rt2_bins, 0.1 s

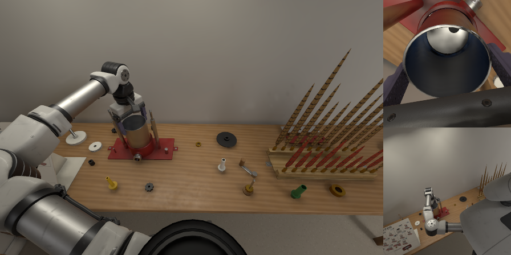R 720 246 168, 1 0 -100, -82 57 0, 99. Base. Camera 251 1 618, 71 1 -70, 1 -100 0

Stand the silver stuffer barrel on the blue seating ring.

0 128 128 128 128 128 128 0 128 128 128
